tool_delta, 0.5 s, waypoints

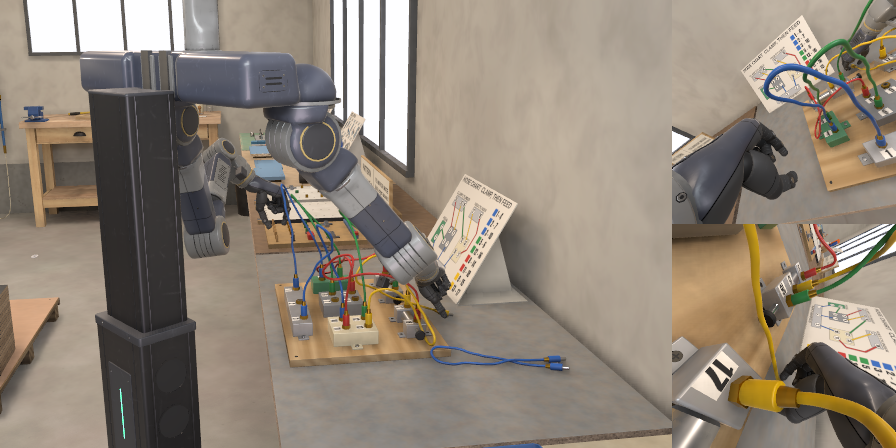R 254 656 1717, 49 87 4, -8 0 100, 14, tips 15 27 124, 15 67 125, 6 44 74, -10 41 66, -22 39 60. L -164 482 1925, 13 99 4, -94 14 -33, 14, tips 15 -26 124, 15 -67 125, 6 -43 74, -10 -40 66, -22 -39 59. Base. Camera 1524, 0 25 97, 100 1 0

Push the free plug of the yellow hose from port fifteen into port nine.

R501500501500500500493t500506500i500494500m500500500r500500499l500499499 L500500500500500500499t500500500i500500500m500500500r500500499l500500500 B500500500
